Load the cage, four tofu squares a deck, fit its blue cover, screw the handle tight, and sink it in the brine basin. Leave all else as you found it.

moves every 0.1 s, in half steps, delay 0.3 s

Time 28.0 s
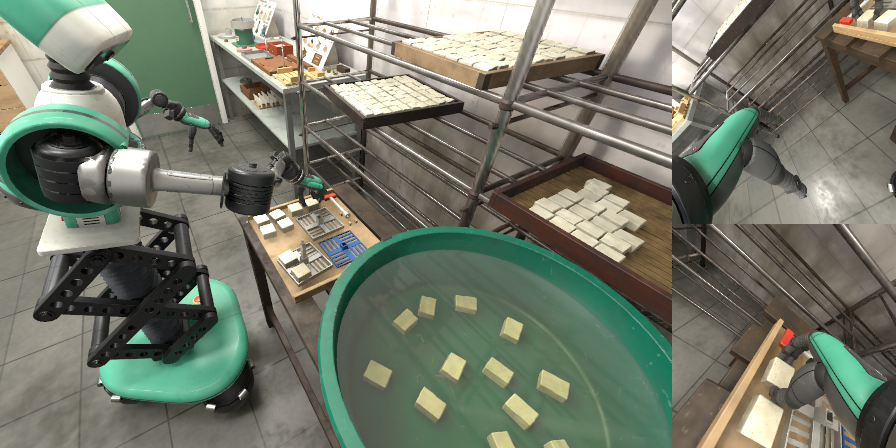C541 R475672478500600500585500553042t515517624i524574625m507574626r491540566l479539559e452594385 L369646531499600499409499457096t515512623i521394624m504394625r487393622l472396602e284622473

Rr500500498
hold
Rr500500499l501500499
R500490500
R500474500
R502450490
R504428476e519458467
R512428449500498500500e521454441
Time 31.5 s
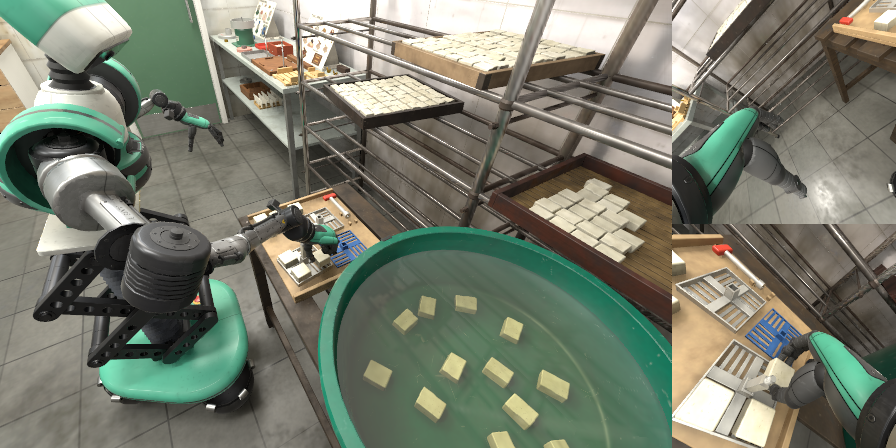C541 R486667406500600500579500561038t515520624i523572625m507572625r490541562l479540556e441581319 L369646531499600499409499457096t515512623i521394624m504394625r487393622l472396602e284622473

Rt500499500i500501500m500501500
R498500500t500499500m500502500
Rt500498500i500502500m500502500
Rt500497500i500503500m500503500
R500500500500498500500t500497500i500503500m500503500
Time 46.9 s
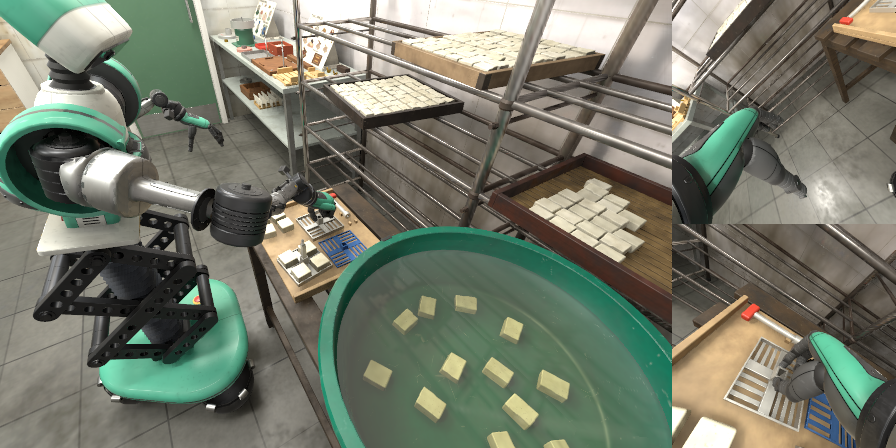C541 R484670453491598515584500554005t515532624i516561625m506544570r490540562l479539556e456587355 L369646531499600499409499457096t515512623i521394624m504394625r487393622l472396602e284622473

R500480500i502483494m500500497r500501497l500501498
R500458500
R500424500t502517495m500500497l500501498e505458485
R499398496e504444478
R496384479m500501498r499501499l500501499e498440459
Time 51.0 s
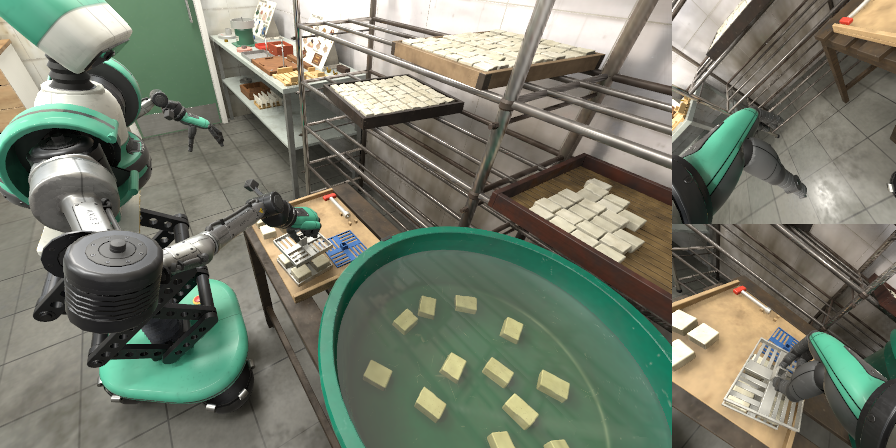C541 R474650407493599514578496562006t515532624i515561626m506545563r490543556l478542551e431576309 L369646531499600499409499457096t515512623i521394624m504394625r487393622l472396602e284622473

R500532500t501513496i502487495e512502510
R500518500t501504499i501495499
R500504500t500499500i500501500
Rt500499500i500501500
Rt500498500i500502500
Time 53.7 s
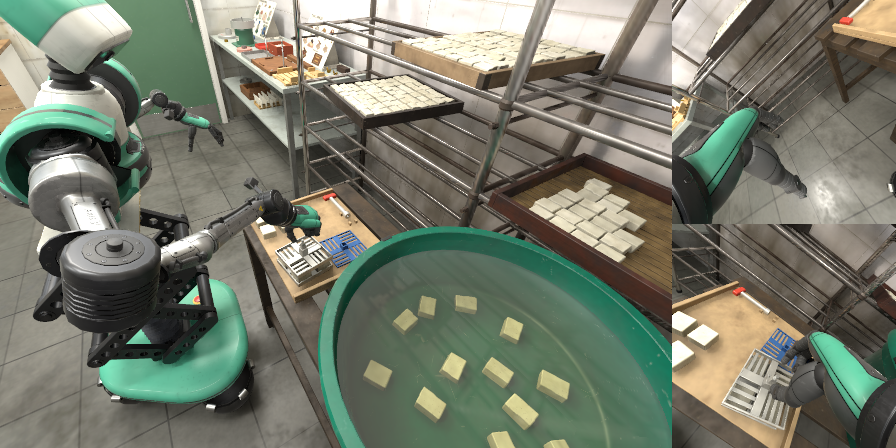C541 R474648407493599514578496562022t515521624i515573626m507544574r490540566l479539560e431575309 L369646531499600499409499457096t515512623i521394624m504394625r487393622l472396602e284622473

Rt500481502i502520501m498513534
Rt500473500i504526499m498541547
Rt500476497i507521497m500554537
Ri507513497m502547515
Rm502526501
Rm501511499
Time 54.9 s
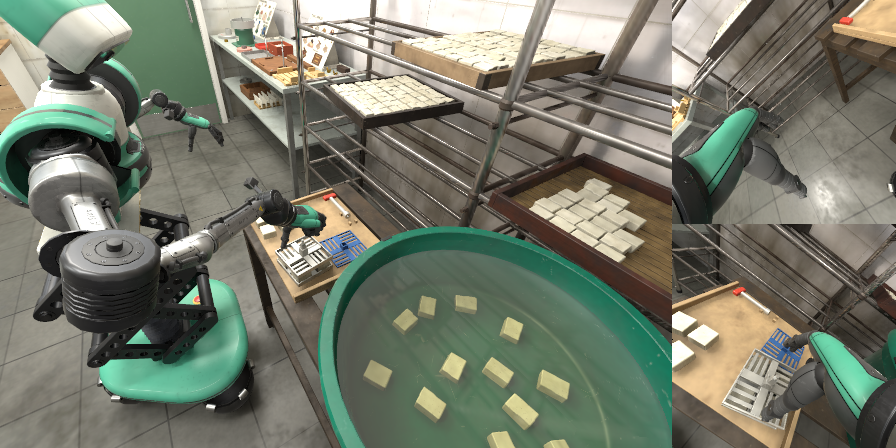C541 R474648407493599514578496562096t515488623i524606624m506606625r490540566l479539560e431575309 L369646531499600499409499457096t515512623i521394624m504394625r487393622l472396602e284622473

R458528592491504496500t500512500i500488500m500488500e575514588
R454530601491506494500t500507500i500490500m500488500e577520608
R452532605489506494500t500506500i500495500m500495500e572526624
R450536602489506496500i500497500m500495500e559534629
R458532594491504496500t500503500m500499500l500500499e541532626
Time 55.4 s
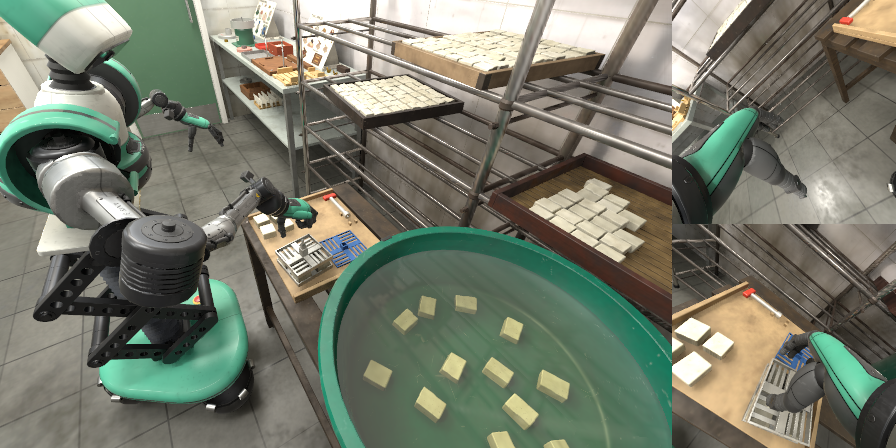C541 R467653421495599509580498561065t515507624i524586625m506589625r490540566l479539560e443577321 L369646531499600499409499457096t515512623i521394624m504394625r487393622l472396602e284622473

R465530579493504495500t501508500i500495500m500496500r500500498l500500498
R476530550t500501500i500499500m500499500r499500500l500500499
R485530524i500501500m500499500r500500501l500500501
R497520507500500500500r500500501l500500501
Rt500498500
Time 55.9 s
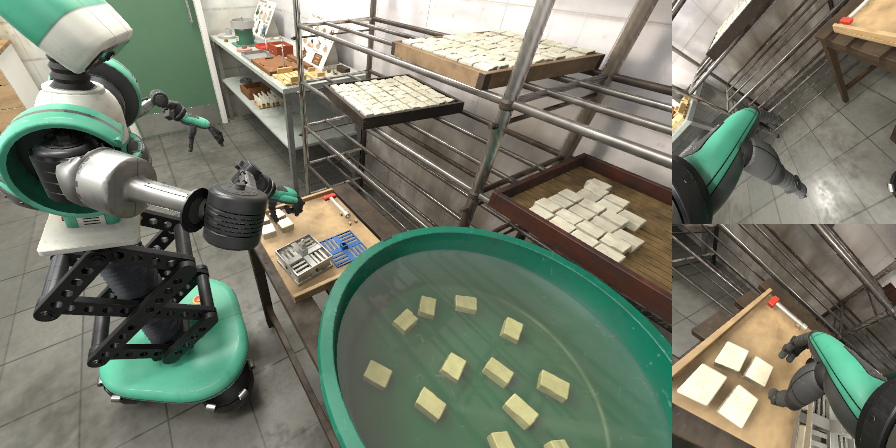C541 R457661445499600501582500557050t515515624i524579625m506581625r490540565l479539559e456584351 L369646531499600499410499457096t515512623i521394624m504394625r487393622l472396602e284622473

hold
hold
R500514500
R502526502
R502534502
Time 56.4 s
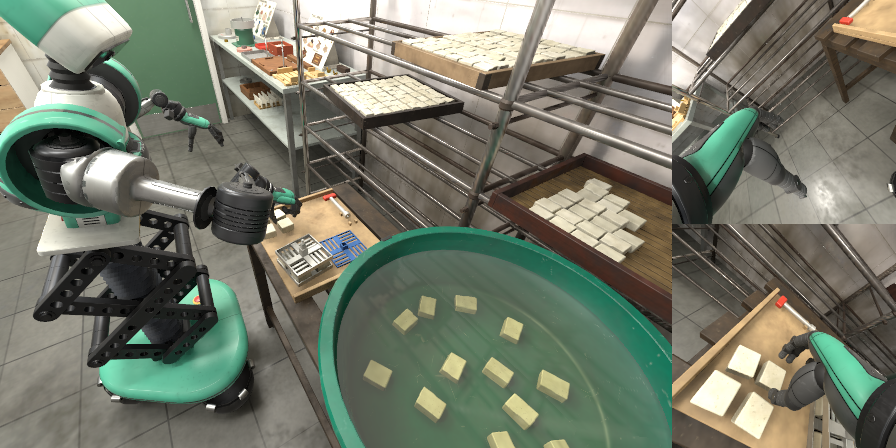C541 R455666448500600500583500556051t515514624i524579625m506580625r490540566l478539560e456588356 L369646531499600499409499457096t515512623i521394624m504394625r487393622l472396602e284622473

R502528502500498500500
R500518500
R500506500
hold
Rt500503500i500497500m500497500
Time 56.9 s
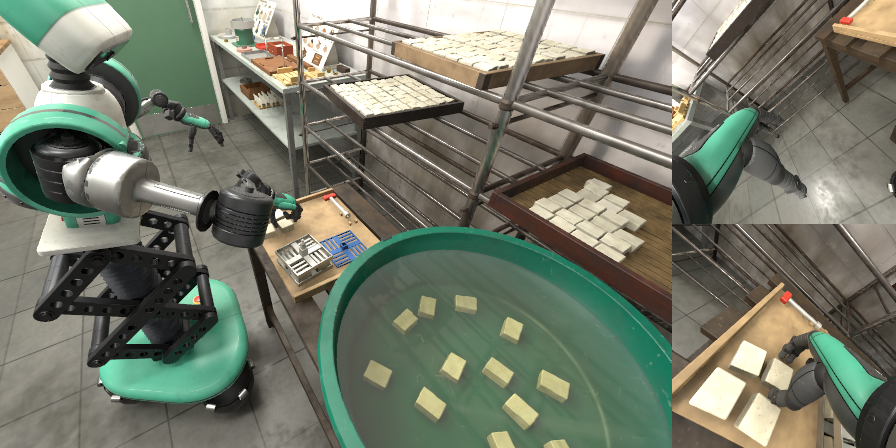C541 R455672449500600500582500557051t515514624i524579625m506580625r490540566l478539560e455591358 L369646531499600499409499457096t515512623i521394624m504394625r487393622l472396602e284622473

Rt500505500i500495500m500495500
Rt500505500i500495500m500495500
Rt500505500i500495500m500495500
Rt500499500i500498500m500495500
Rt500501500i500499500m500499500
Rt500503500r500500499l501500499
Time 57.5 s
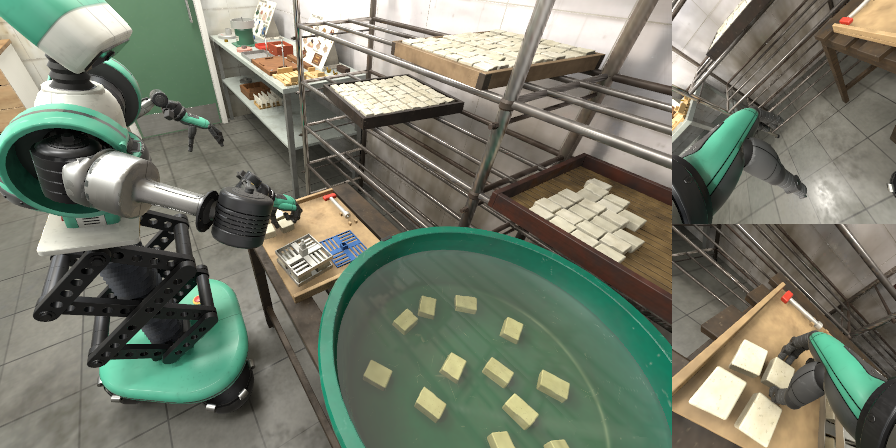C541 R455672449500600500582500557043t515518624i524575625m506576625r490540566l478539560e455591358 L369646531499600499409499457096t515512623i521394624m504394625r487393622l472396602e284622473

Rt500505500i500498500r500501498l501501498
Rm500499500r500500498
Rt500504499r500500498l500500498
Rr500500498
Ri499497499m500498499l500500499
R500490500e504490503
R500474500e504480499
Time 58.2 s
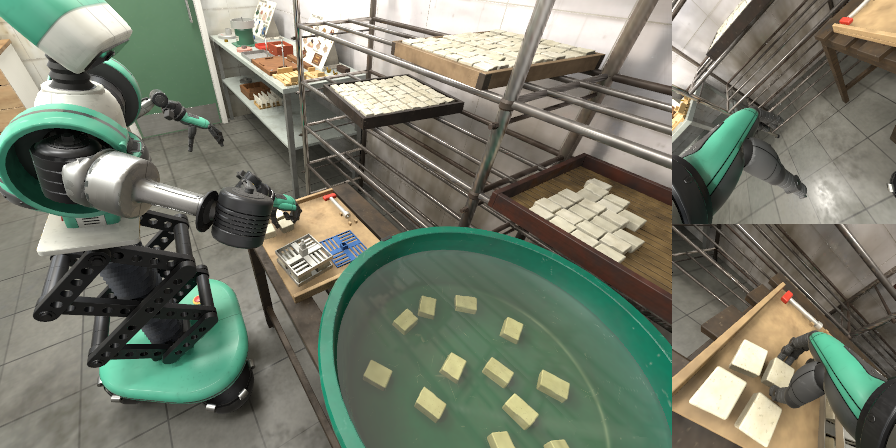C541 R455672449500600500582500557040t515519625i524574626m506574626r490540564l479540558e455591358 L369646531499600499409499457096t515512623i521394624m504394625r487393622l472396602e284622473

R502456490500506500500
R503448474500514500500
R501456462500530500500
R502470460498550500500
R502482456498564500500e500508508
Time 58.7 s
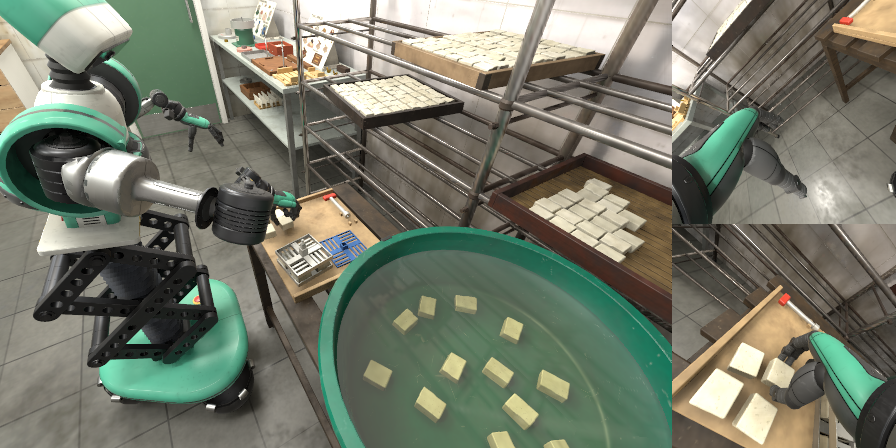C541 R455668448500600500583500556039t515519624i523573625m506573625r490540562l479540557e456588357 L369646531499600499409499457096t515512623i521394624m504394625r487393622l472396602e284621473

R502484447498570500500e501508506
R505482440500572500500e498508498
R504480436500572500500e495512495
R504480436498572500500e495512493
R504480436498570502500e495512493
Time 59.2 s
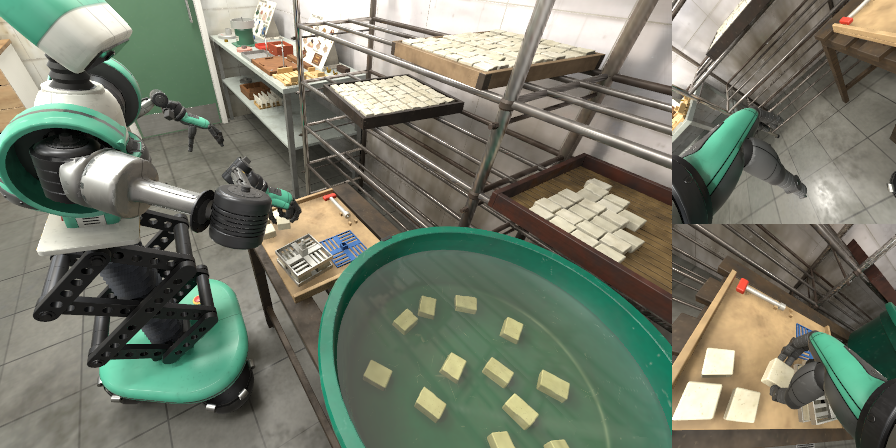C541 R456660438500600500598500517039t515519624i523573625m506573625r490540562l479540557e455588354 L369646531499600499410499457096t515512623i521394624m504394625r487393622l472396602e284622473

R504482436498572502500e496512489
R504482436498572500500e496508487
R503484442498568500500e500494492
R503486454498562502500e502486498
R503494464498548502500e504484499
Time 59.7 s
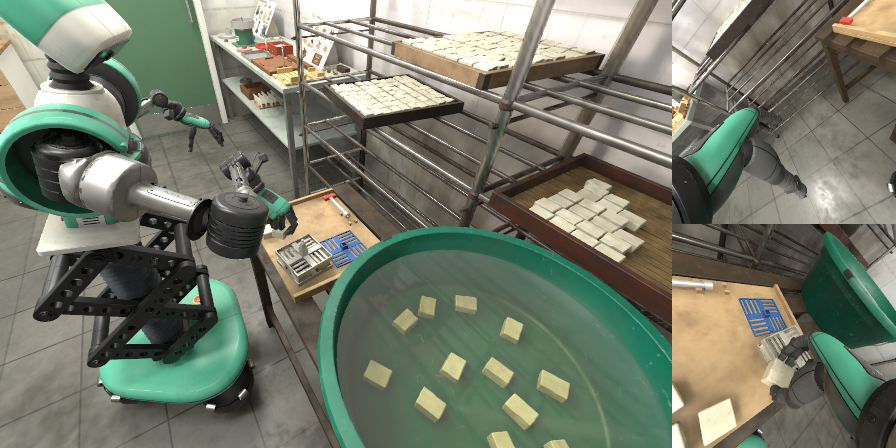C541 R457655421500600501590500457039t515519624i523573625m506573625r490540562l479540557e454591351 L369646531499600499409499457096t515512623i521394624m504394625r487393622l472396602e284622473

R503506474498528500500e501492494
R501512482498512500500
Ri501499500
R499502496
hold
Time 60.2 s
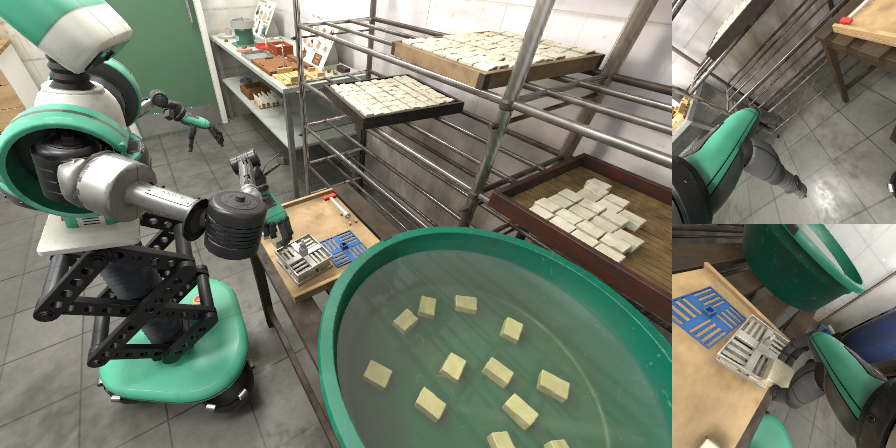C541 R458653410500600500563500422039t515519624i523573625m506573625r490540562l479540557e454589349 L369646531499600499409499457096t515512623i521394624m504394625r487393622l472396602e284622473

R500500500
R502500500
R513508496
R522518494500498500500
R522526492
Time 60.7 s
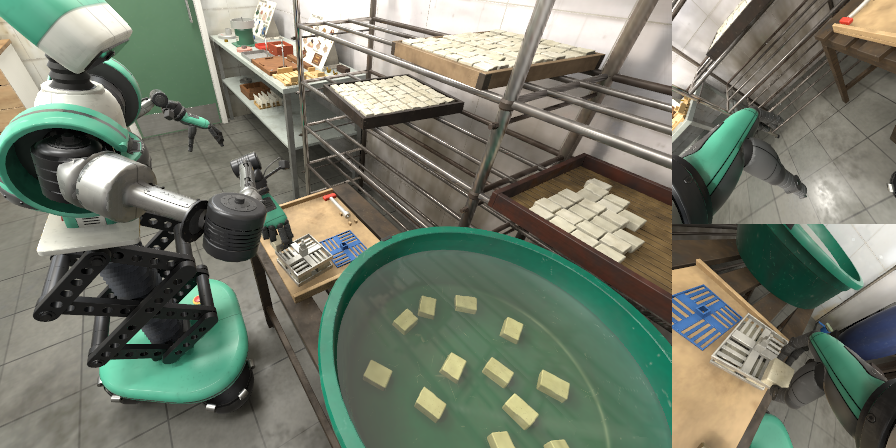C541 R458654409500600500561500421039t515519624i524573625m506573625r490540562l479540557e454589349 L369646531499600499409499457096t515512623i521394624m504394625r487393622l472396602e284622473

R515528495502498500500
R509526498
R502524498t501502500
R500516500t500501500i500499500m500499500
Rt500499500i500501500m500501500
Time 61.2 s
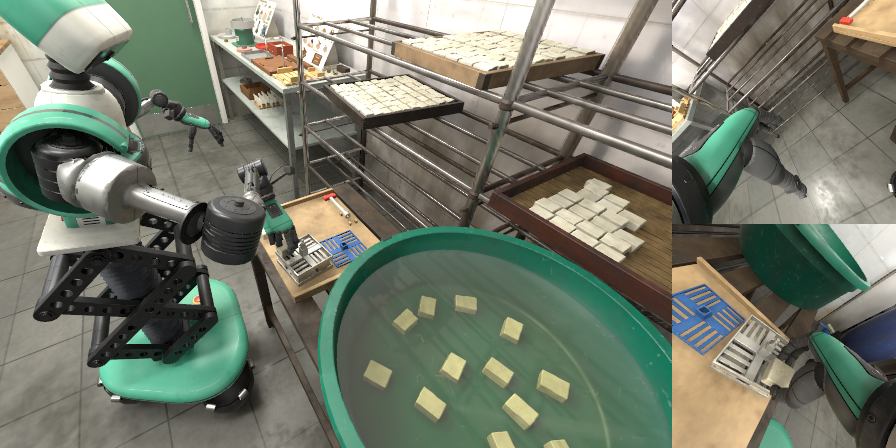C541 R462659408500600500562500422039t515519624i524573625m506573625r490540562l479540557e453590347 L369646531499600499409499457096t515512623i521394624m504394625r487393622l472396602e284622473

Rt499498500i500502500m500502500
Rt500498500i500503500m500503500
Rt500497500i500503500m500503500
Ri500504500m500503500
Rm500503500r500500502l500500502
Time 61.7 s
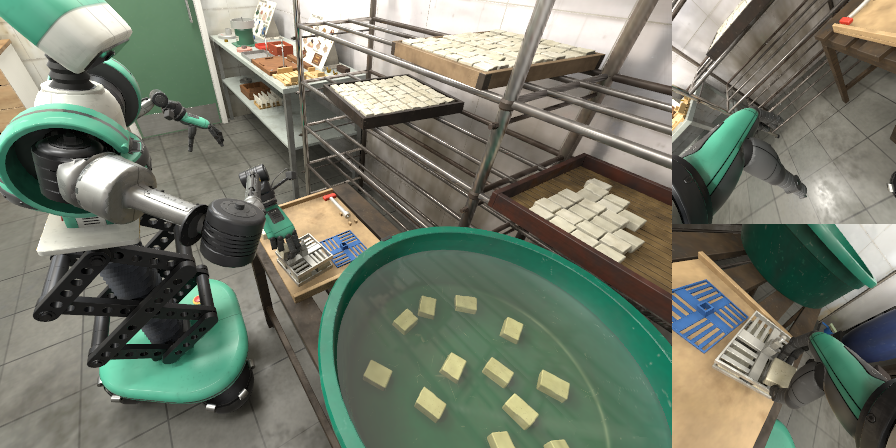C541 R462662408500600500562500422041t515518624i524574625m506574625r490540562l479540557e453591348 L369646531499600499409499457096t515512623i521394624m504394625r487393622l472396602e284622473

Rt500499500
Rr500500502
R500496500i499500500r500500502l500500501
R500480502
R495466507t500499500i500501500m500501500
R480460533500498500500i500501500e510490530
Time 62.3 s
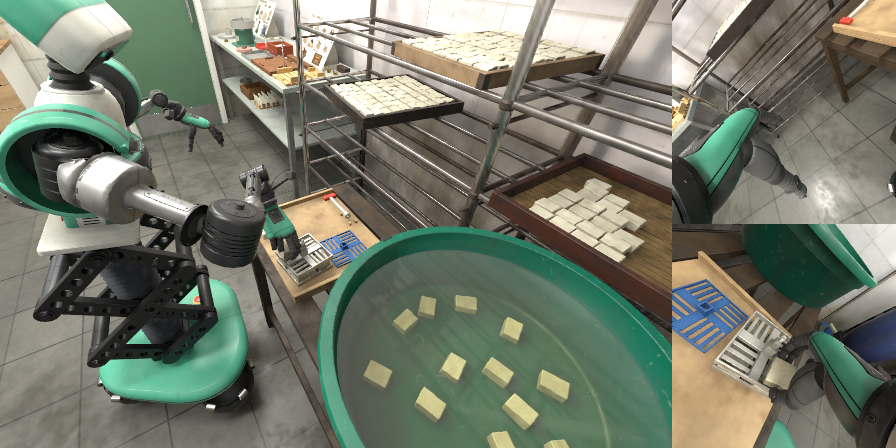C541 R462662408500600500562500422048t515515624i524579625m506579625r490540564l478540558e453591348 L369646531499600499409499457096t515512623i521394624m504394625r487393622l472396602e284622473

R459468564t500499500e518486568
R446480594500496500500e522472608
R443492607498496500500e517456634
R449498617498494500500e507444648
R463498621e491444645
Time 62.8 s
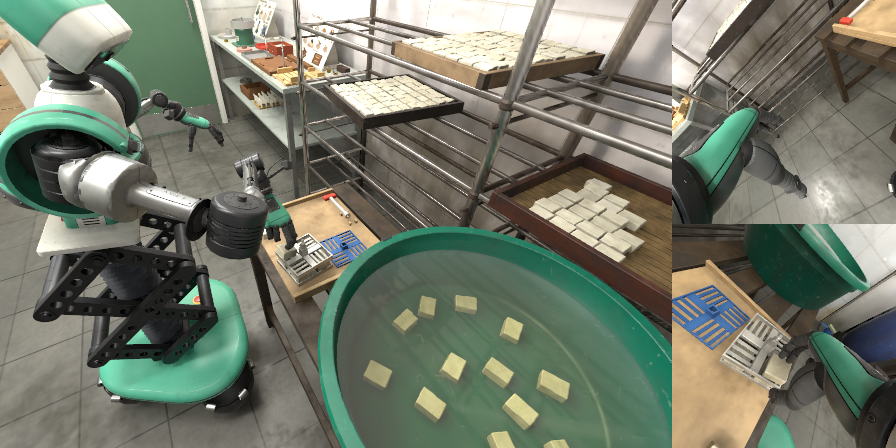C541 R458655414500600501563500422050t515515624i524579625m506580625r490540566l478540559e455589353 L369646531499600499410499457096t515512623i521394624m504394625r487393622l472396602e284622473

R476500624502494500500e474454636
R489506620e464480615
R495526601502496502500
R498548575
R498554540502498500500
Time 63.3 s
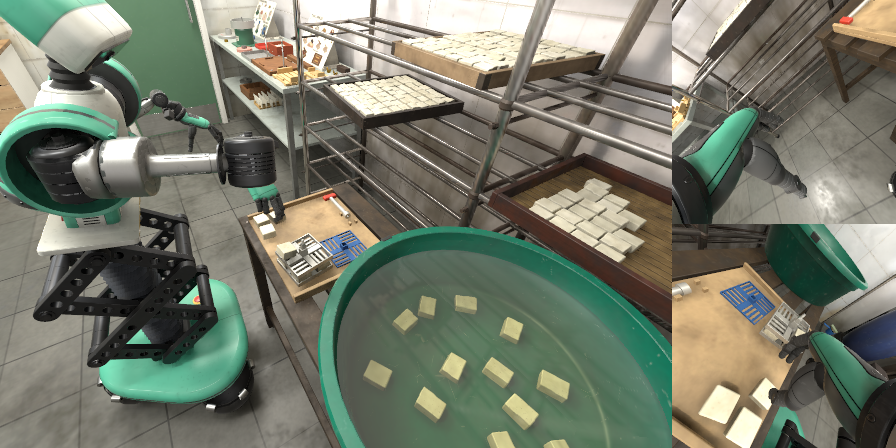C541 R447655443501600499566499425050t515514624i524579625m506580625r490540566l478540559e454578388 L369646531499600499410499457096t515512623i521394624m504394625r487393622l472396602e284622473

R501546516
R502528502
hold
R500500498
hold
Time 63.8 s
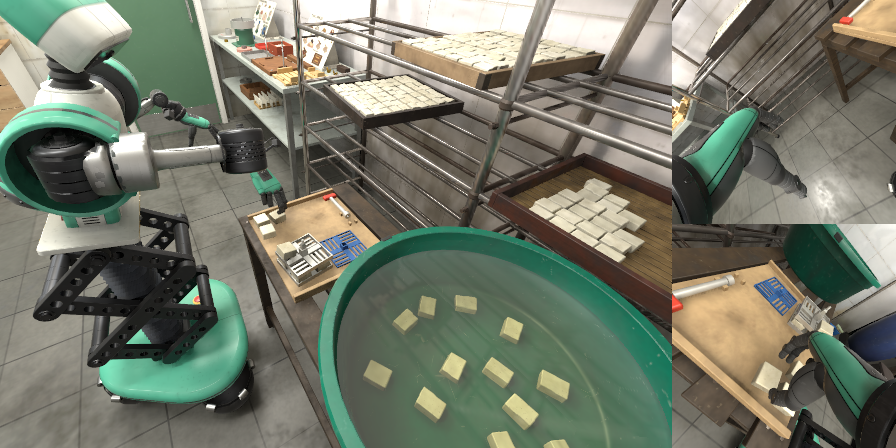C541 R446664460500600500567500426050t515514624i524579625m506580625r490540566l478540559e446583404 L369646531499600499409499457096t515512623i521394624m504394625r487393622l472396602e284621473

hold
R500512500
R500526502
R498534502e491532504
R498530502e492532500
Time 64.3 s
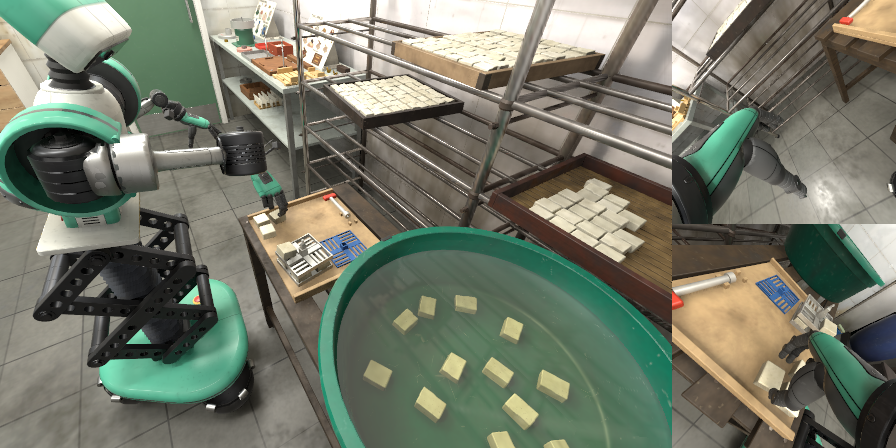C541 R447666460500600500567500426050t515514624i524579625m506580625r490540566l478540559e446584404 L369646531499600499409499457096t515512623i521394624m504394625r487393622l472396602e284621473

R500518502e496522499
R500506502
hold
Rt500503500i500497500m500498500
Rt500505500i500495500m500496500
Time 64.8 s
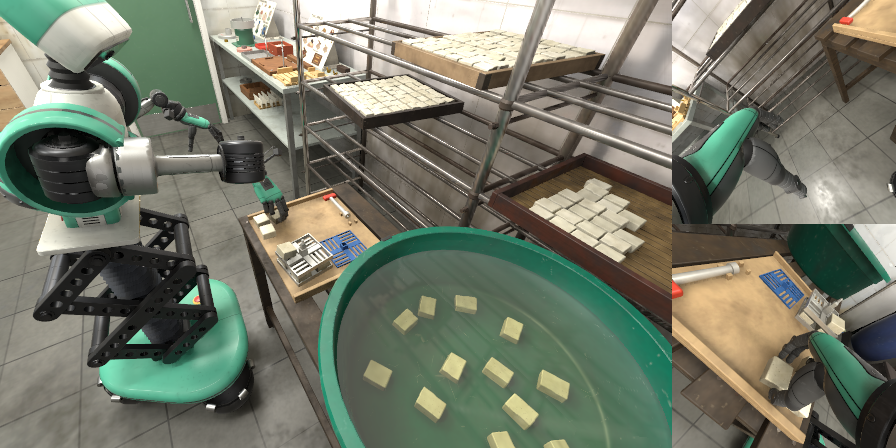C541 R446672460500600500567500426050t515514624i524579625m506580625r490540566l478540559e445590404 L369646531499600499409499457096t515512623i521394624m504394625r487393622l472396602e284621473

Rt500505500i500495500m500496500
Rt500504500i500495500m500496500
Rt500499500i500501500m500496500
Ri500501500m500499500
Rt500503500i500499500r500500499
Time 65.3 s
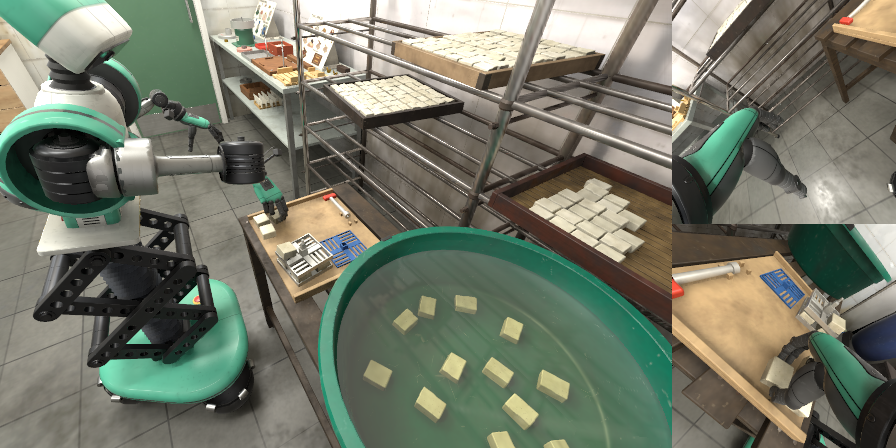C541 R446672460500600500567500426043t515518624i524576625m506576625r490540566l478540559e445590404 L369646531499600499409499457096t515512623i521394624m504394625r487393622l472396602e284622473

Rr500500498l501500499
Ri500498500l501500498
Ri500498500m500499500r500500498
Rm500498500
Ri500498500l500500499
Rt500503500r500501499
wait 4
R500502500
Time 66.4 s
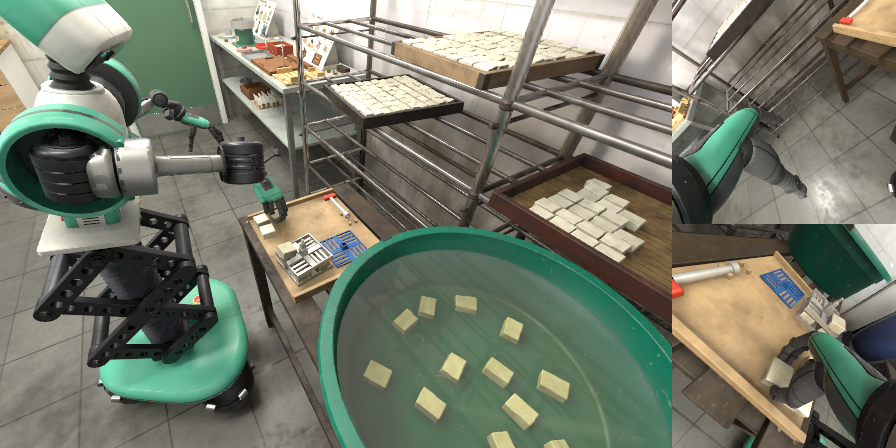C541 R446672460500600500567500426040t515519625i524574626m506574625r490541562l479540556e445590404 L369646531499600499409499457096t515512623i521394624m504394625r487393622l472396602e284622473

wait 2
Rt500503500i500497500m500498500
hold
R500490500
R500474500
R499448494
R499422484
R500414459e533450457
R500426425498502500500
R500452394e540448416
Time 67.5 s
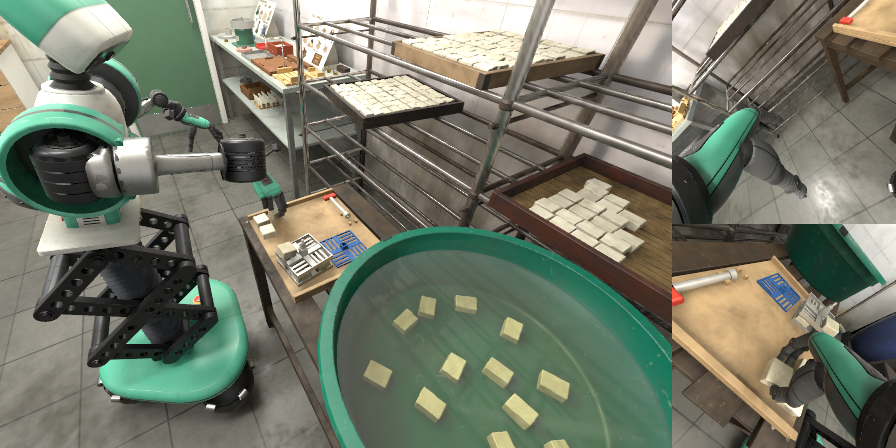C541 R446665459500600500567500426039t515519625i524573626m506573625r490541562l479540556e446588403 L369646531499600499409499457096t515512623i521394624m504394625r487393622l472396602e284622473

R499478378498504502500e534452407
R506492373e528462397
R514498372500504502500e519476388
R532500376498504500500e513482380
R547500381498504500500e501480378
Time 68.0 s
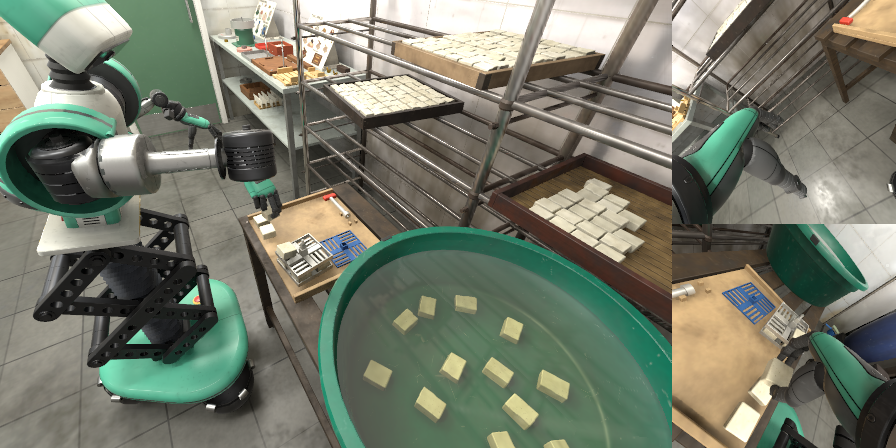C541 R446652437500600500566500425038t515520625i524573626m506573625r490541562l479540556e455576386 L369646531499600499409499458096t515512623i521394624m504394625r487393622l472396602e284622473

R562500388498504502500e491480378
R573498396e480490380
R577498407498504500500
R575498417t501503499i499499499
R561502434
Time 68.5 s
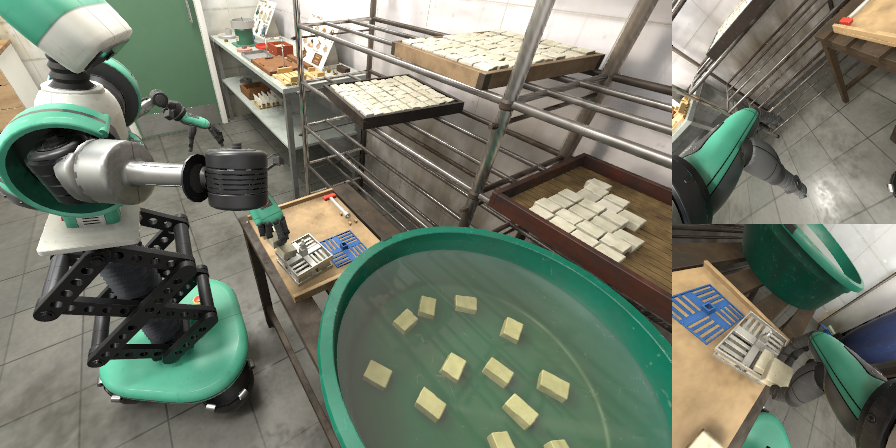C541 R457652408500600501564501423038t515520625i524572626m506573625r490541562l479540556e457570356 L369646531499600499409499457096t515512623i521394624m504394625r487393622l472396602e284622473

R539514456500502500500
R518516479
hold
hold
hold
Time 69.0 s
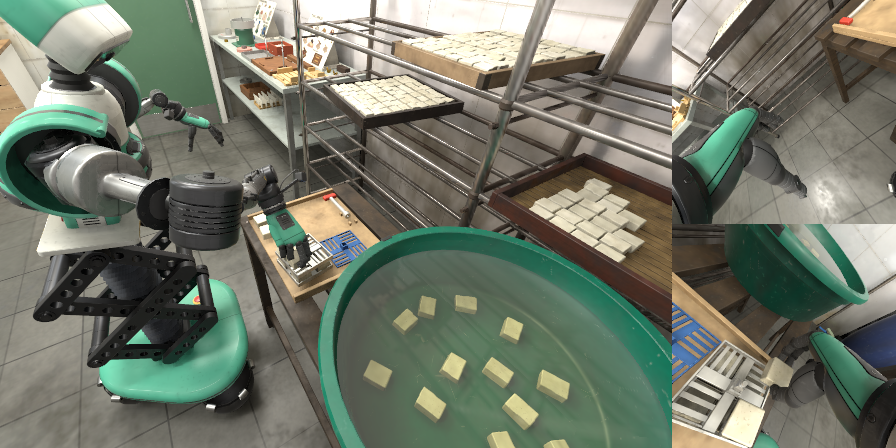C541 R472654392499600500563501422038t516520624i523573625m506573625r490541562l479540556e452570335 L369646531499600499409499457096t515512623i521394624m504394625r487393622l472396602e284622473

R500508512
R502518523
R503526525e514506533
R503528517e511506529
R500526508
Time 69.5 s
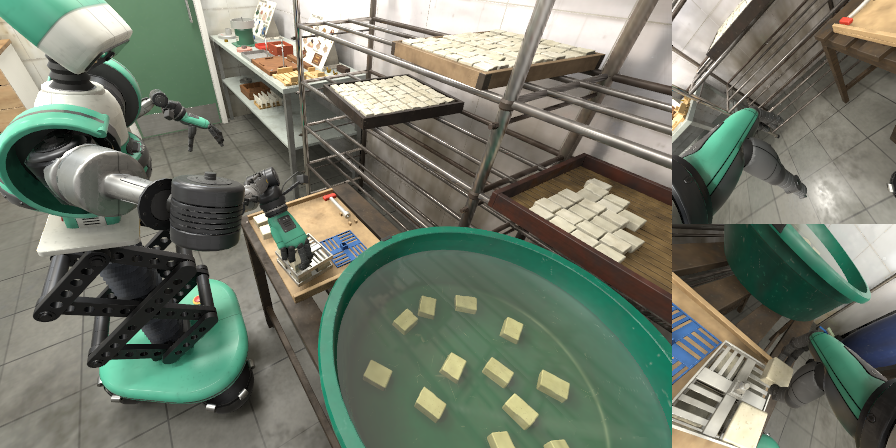C541 R472655392500600500562500422038t516520624i523573625m506573625r490541562l479540556e452570336 L369646531499600499409499457096t515512623i521394624m504394625r487393622l472396602e284622473

R498524502t499502500
R500514500t500501500i500499500m500499500
Rt500499500i500501500m500501500
Ri500502500m500502500
Rt500498500i500503500m500503500
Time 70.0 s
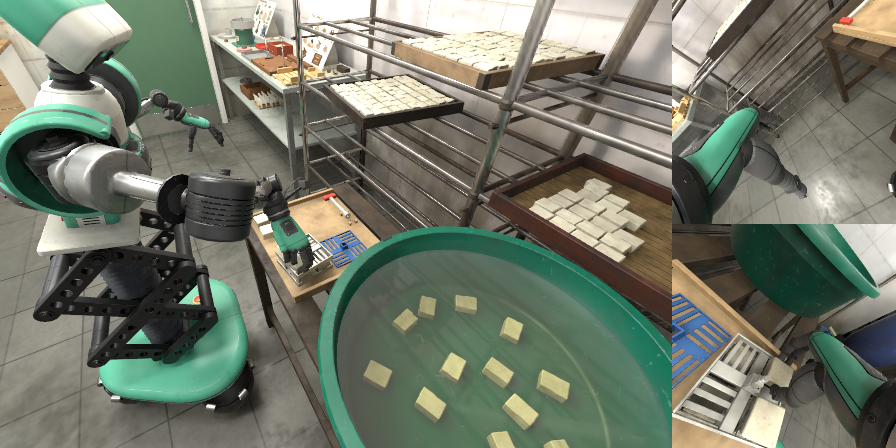C541 R473662395500600500562500422038t515520624i523573625m506573625r490541562l479540556e454573342 L369646531499600499409499457096t515512623i521394624m504394625r487393622l472396602e284622473

Rt500497500i500503500m500503500
Rt500496500i500503500m500503500
Rm500503500r500500501l500500501
Rr500500502l500500502
Ri500501500
R500496500r500500502
